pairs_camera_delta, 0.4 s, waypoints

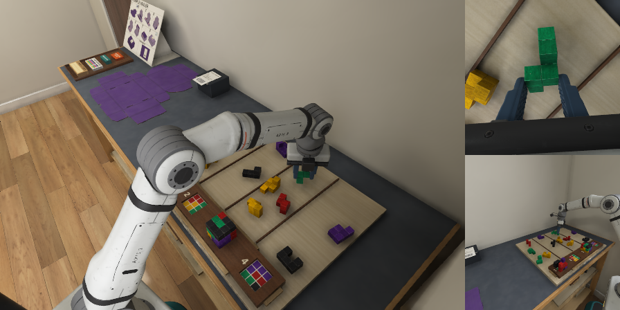R 216 59 868, 8 63 77, 99 4 -13, 37. Camera 725, -6 -72 -69

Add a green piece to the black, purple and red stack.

position x=-23 y=-45 z=-40 grip=-10
